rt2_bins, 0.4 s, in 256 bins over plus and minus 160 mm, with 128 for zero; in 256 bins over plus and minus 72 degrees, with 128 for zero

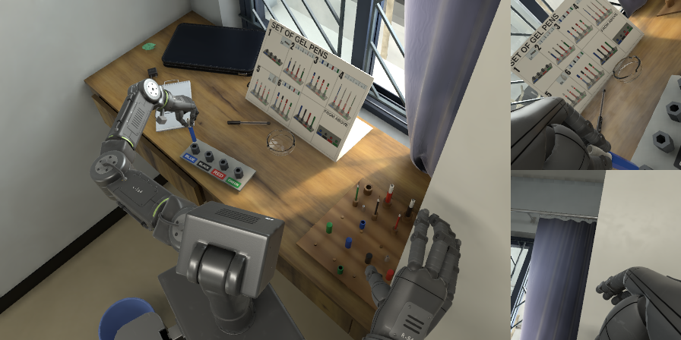R 235 -120 1640, 53 74 -42, 65 -3 76, 81, tips 13 -10 103, 18 89 104, 3 90 105, -11 90 102, -24 88 86. L 230 724 1033, -1 -1 -100, -100 -1 1, 4, tips 12 -28 105, 19 -43 106, 5 -46 105, -8 -33 54, -18 -33 49. Base. Camera 5 -276 2165, 22 53 -82, 87 -49 -8

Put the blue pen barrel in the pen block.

0 128 128 128 128 128 128 0 128 128 128 128 128 128 128 128 128 128 128 128 128 128 128 126 126 120 127 130 132 255 128 128 128 128 128 128 128 128 128 128 128 128 128 128 128 128 128 128
